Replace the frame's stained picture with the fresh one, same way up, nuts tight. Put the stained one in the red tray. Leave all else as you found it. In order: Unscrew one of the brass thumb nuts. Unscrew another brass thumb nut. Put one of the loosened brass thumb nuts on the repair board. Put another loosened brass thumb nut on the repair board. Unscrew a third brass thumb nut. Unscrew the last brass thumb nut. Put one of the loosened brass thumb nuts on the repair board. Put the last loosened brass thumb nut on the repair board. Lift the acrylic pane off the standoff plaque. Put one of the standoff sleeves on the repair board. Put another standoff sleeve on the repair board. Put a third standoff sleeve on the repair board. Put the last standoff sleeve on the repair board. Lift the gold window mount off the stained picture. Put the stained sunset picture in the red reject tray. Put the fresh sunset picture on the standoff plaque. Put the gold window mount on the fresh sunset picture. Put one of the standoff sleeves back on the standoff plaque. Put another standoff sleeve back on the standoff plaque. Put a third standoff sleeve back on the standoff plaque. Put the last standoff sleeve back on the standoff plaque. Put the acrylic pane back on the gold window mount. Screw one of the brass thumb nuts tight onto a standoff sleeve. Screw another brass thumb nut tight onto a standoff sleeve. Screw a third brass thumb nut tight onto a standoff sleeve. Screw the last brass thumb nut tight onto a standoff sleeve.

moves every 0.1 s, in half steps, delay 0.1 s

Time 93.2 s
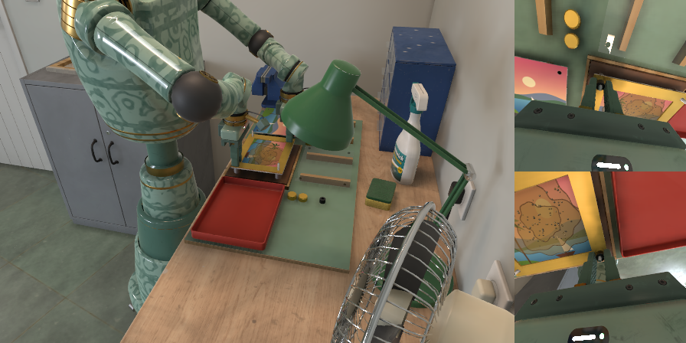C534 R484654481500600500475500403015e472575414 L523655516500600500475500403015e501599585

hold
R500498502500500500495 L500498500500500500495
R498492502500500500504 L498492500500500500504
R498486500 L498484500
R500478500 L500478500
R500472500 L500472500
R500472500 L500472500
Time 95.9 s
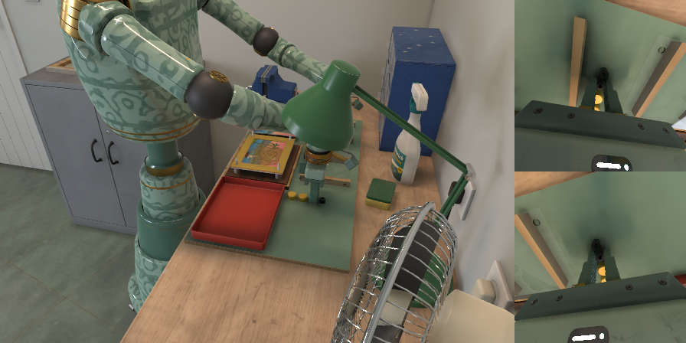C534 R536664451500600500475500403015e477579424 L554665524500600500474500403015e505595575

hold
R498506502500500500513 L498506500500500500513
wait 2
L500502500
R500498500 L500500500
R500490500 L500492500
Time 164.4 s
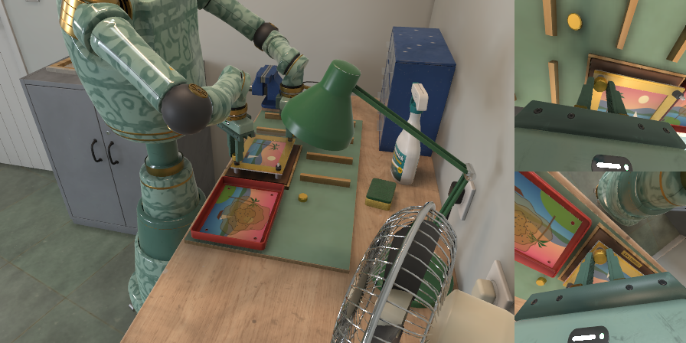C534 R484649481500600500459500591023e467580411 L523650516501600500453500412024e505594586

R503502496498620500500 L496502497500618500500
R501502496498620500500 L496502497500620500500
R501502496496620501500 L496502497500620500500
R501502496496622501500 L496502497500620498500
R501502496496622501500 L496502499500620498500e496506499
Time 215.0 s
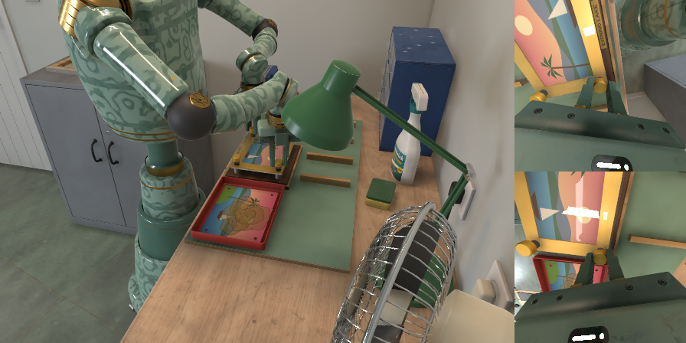C534 R514651474501600501600499498023e468586417 L494651523499600500434500575024e504592595

R498500498497622504500 L501500504500622498500
R498500498499622504500e500502500 L504500503500620498500
R498500498499622504500 L504498503498620498500
R498500498499622504500 L504498503498622498500
R498500498500624502500 L504498501498622498500e500498502
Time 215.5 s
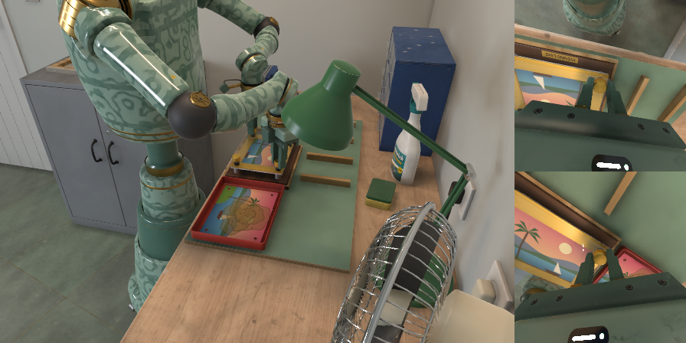C534 R514651473500600500542500409023e468586417 L494651523499600500539500592024e506590594

R498500500500624502500 L504500501498622498500
R498500500498622502500 L504500501498622498500
R500500500497622504500 L504498499498622498500
R500500500499622504500e500502502 L502498498500622498500
R500500498500622502500 L502498498498622498500
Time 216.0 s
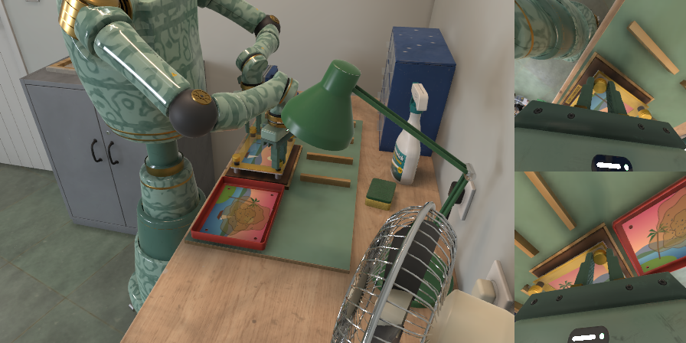C534 R514651473500600500428500431023e469585417 L494651523499600500600501494024e507589594

R500500498498612502500 L502498498498612498500
R500500498498572502500 L502498498498572498500
hold
R500500498500504500500
hold
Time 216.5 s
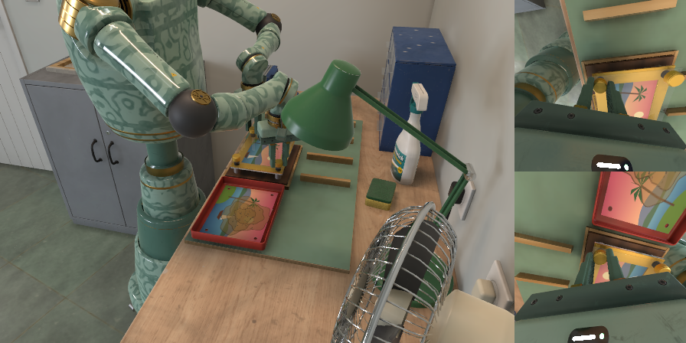C534 R514651473500600500402500478023e469585417 L494651523500600500583500443024e507588594

hold
R500500500500450500510 L500498498500450500510e493508503
R500500500500400500500 L500498500500402500508
R500500500502382498500 L500500500500382500500
R498500500502380498500 L500500500500380500500
R498498502502380498500 L498500500500380500500
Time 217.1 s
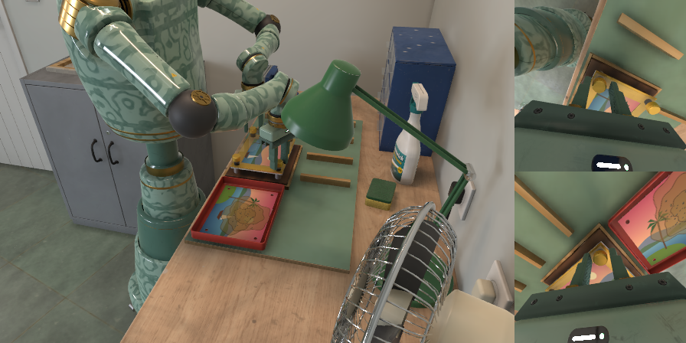C534 R514651473500600500438500421033e468585417 L494651523500600500600500508034e507589594

R498498502500380498500 L498500502500378500500e493510503
R498500500500380498500 L498500502500380500500
R498500500500380498500 L498498502500380500500
R498500500502380500500 L498498500500380500500
R498500500502380500500 L500500500500380502500
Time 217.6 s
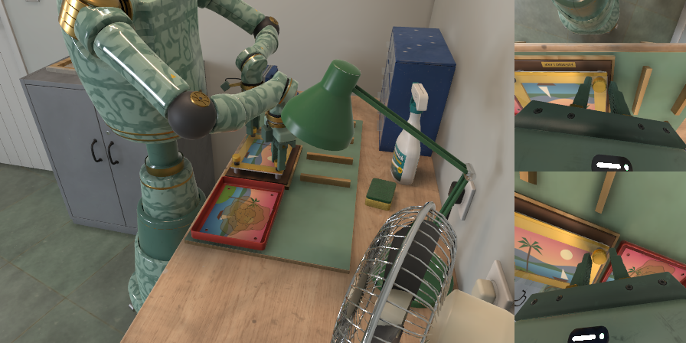C534 R513651473500600500553500415033e468586417 L494651523500600500525500597032e505590595

R500500500502380498500 L500500500500380502500e494510501
R502500500501378496500 L500500500500380500500
R500500500500380498500 L498500500500380500500
R500500502502380498500 L498498498500380502500
R500500500502380498500 L498498498500380502500e494506499
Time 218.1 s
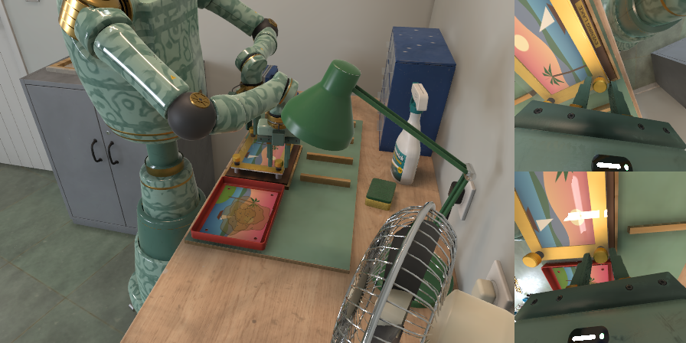C534 R513651473500600500599500511033e468586417 L494651523500600500425501566032e504592595

R500500500502380498500 L500500500500380502500
R500500500500380498500 L500500500500382500500
R500500500500380498500 L500500500502380500500
R500500500502380498500 L500500500500380502500e494508499
R500500500502380498500 L500500500500380502500
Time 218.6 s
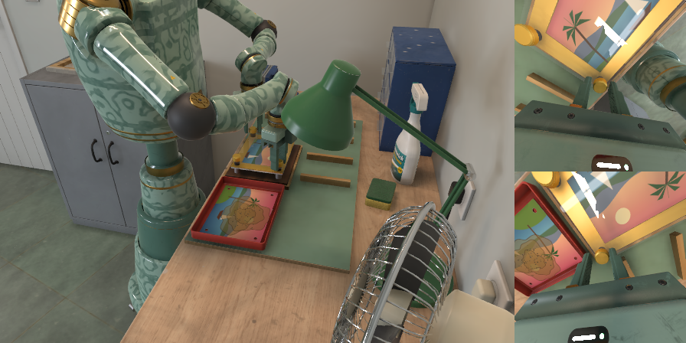C534 R514651473500600500544500590033e468586417 L494651523500600500404501472032e504593595

R500498502502380498500 L500498500500380502500
R500498502502380498500 L500498500500380500500
R500500500500380498500 L500500502500380500500e494508501
R500500500500380498500 L500500500500378502500
R500500502502382498500 L500500500500380502500
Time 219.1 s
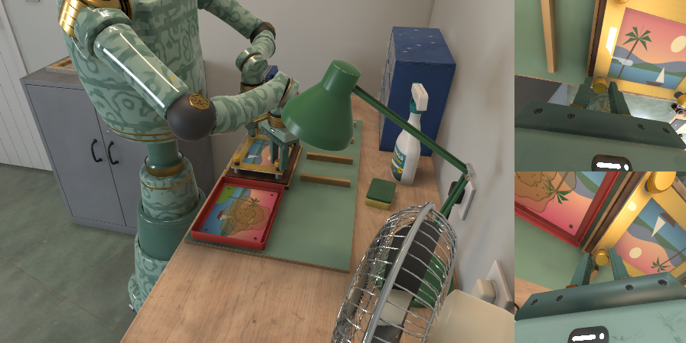C534 R514651473500600500439500579033e468587417 L494651523500600500483500401032e502595595

R502500500502396498480 L502500500500398500481
R500500500500478500500 L500500500500478500500
R500500500500566502500 L498498500500566500500e498500502
R500500500500610502500 L498498500500610500500
R500500498498618502500e496504499 L498498500498618500500
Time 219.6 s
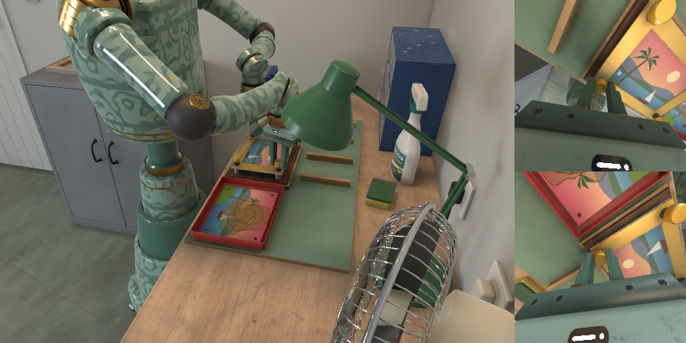C534 R514651473500600500432500573023e467587417 L494651523500600500492500400024e502595595

R500500498498622502500 L498498500498622500500
R500500498498620502500 L498498502500620498500
R501500496498620502500 L498498502500620498500
R501500496500620502500 L497498504500620498500
R501500496500622502500 L497498504502618498500e502496500
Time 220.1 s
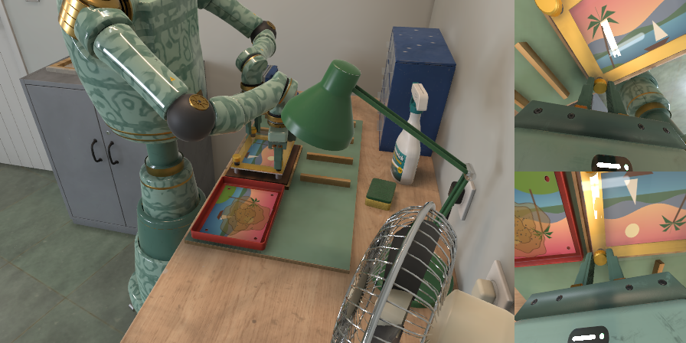C534 R514651474501600500534499594023e467587417 L494651523500600499407500462023e503593595

R499500496497622504500 L497498504502620498500
R499500496497620504500 L499498504502620498500
R499500496497622504500 L499498506502620498500
R499500496497620504500e498502500 L501498506500618498500
R499500494497620504500 L501498504500620498500
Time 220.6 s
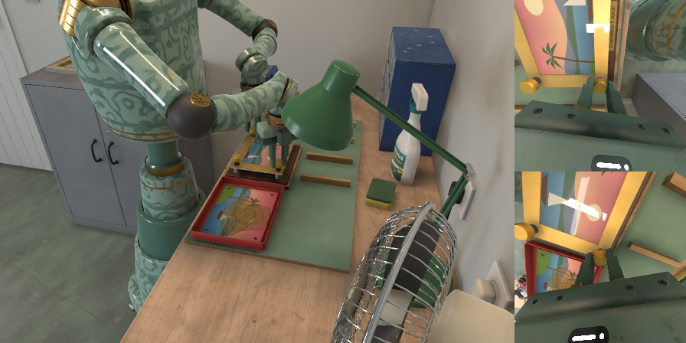C534 R514651474501600501597499522023e468586417 L494651523500600499417500556023e504592595

R499500494497620504500 L501498504500620498500e502498500
R497500495497620504500 L501498504501618496500
R497500495499622504500 L504498503501618496500
R497500495499622506500 L504498503500620498500
R496500497499620506500 L504498503500620498500
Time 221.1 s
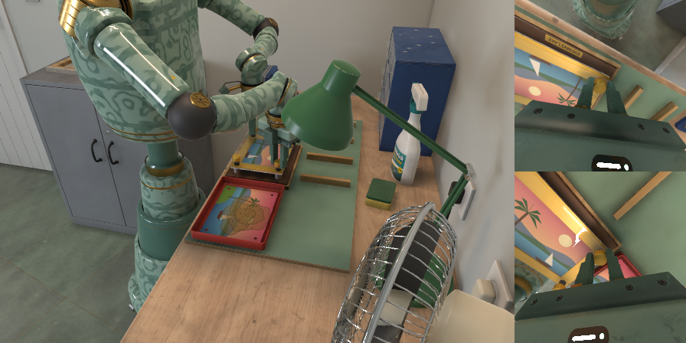C534 R514651474502600500565499424023e468586417 L494652523499600500512500599023e505591595

R496500497499622504500 L504498501498620498500
R496500497501620504500 L504498501498618498500
R496500499501612504500e496504499 L504498499498612498500e500498500
R496500499501574504500 L504498499500572498500
R496500499502530502500 L502498500500528498500
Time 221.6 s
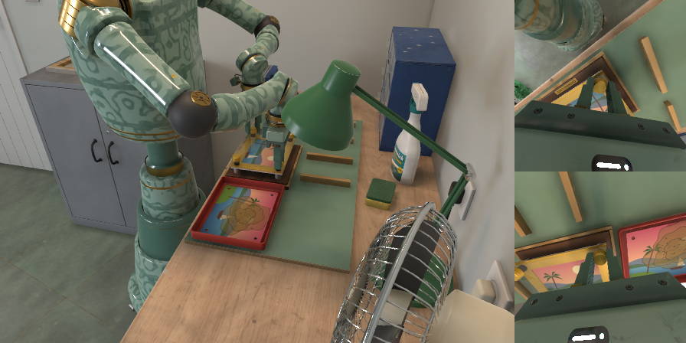C534 R514651473501600500465500406023e468586417 L494652523499600500593501537024e506590595

hold
hold
R498500500502538502500 L502498498498538498500
R498500500500568502500 L502498498498568498500
R498500500502552502500 L502498498500552498500
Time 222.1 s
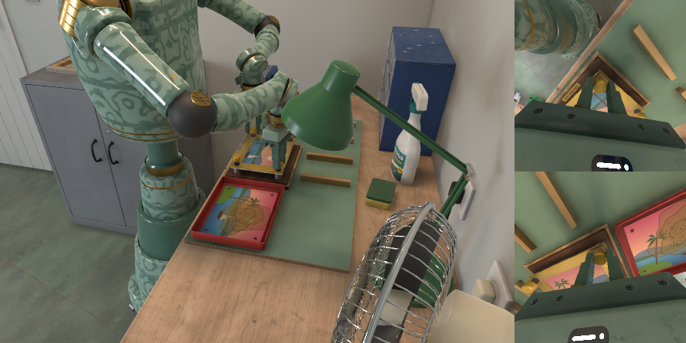C534 R514651473501600500441500419023e468586417 L494652523500600500599500512024e506589595

hold
L502498500
hold
R498500500500508500500 L502498500500508498500
R498500500500544502500 L502498500500542498500
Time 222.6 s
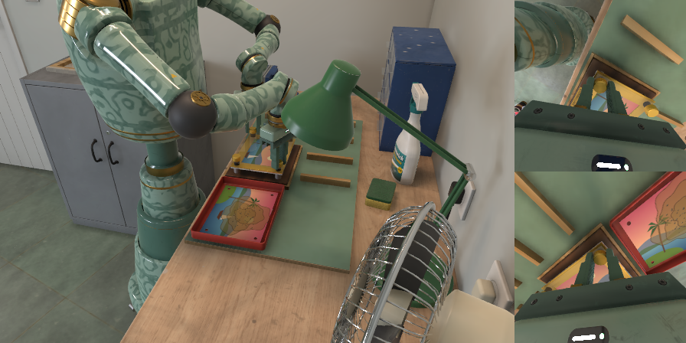C534 R514651473500600500433500426023e468585417 L494652523500600500600500501024e507589594

R498500500500574502500 L502498500498574498500
R498500500500558502500 L502498500498558498500
L502498500500524500500
hold
hold
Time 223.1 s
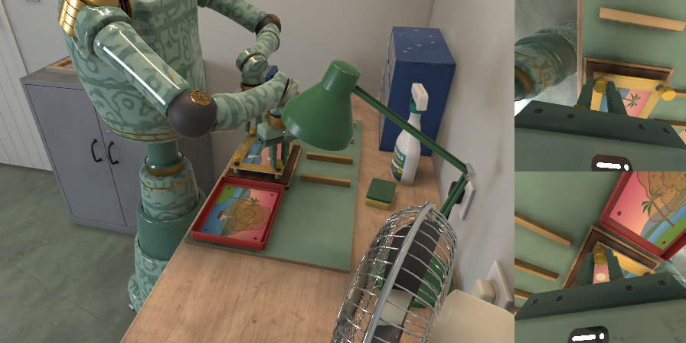C534 R514651473501600500411501455023e468585417 L494652523500600500594500465024e507588594

R500500500500454500510
R498500502500406500500
R500500502500386500500
R500500500502384500500
R498500500502384500500
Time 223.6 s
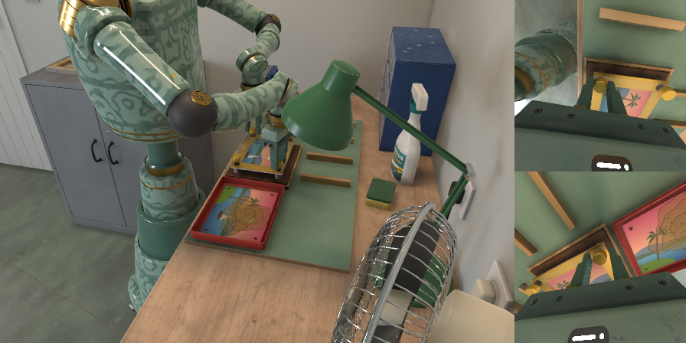C534 R514651473500600500467500406033e468585417 L494652523499600500594500465024e507588594

R498500500502384498500 L502498500500500498500
R498500500502384498500
R500500500500384498500
R499500504500384498500
R497500504502382498500
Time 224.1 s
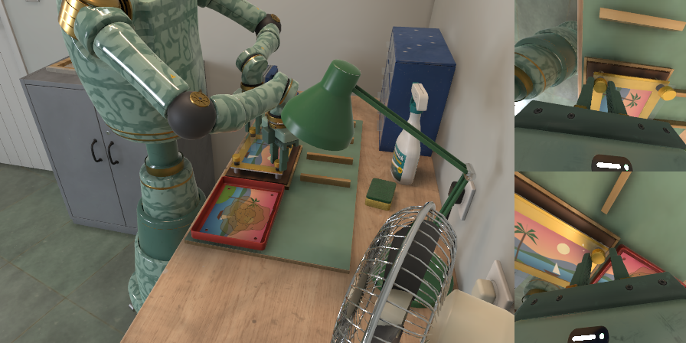C534 R514651473500600500559500419033e468586417 L494652523500600500594500465024e507588594

R498500502502384498500
R500500500502398500480
R502500502500472500500
R499500504500550500500e498506502
R499500504500588500500
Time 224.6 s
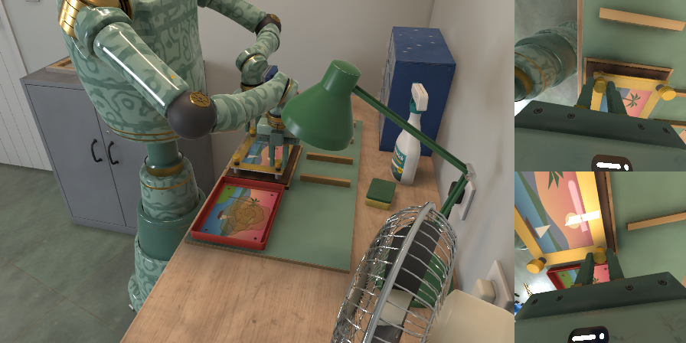C534 R513651473501600500593499464024e468586417 L494652523500600500594500465024e507588594

R500500502500592502500
R500500500500560502500
hold
hold
R500500500500502500500
